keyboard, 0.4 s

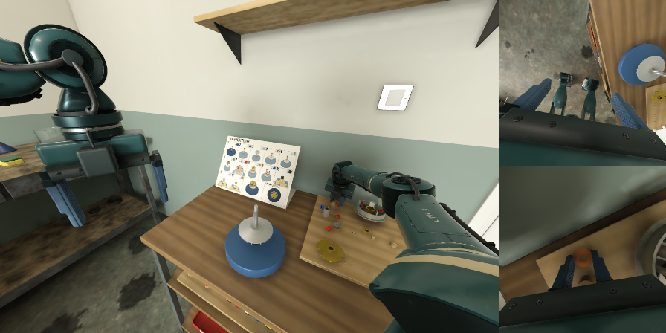R 416 485 651, 20 94 26, 76 2 -65, 31. L -214 179 231, 0 100 0, 87 0 50, 110. Base. Head -30 25. Camera 512, 0 42 91, 100 0 0

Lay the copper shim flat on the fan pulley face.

R> r6 x1
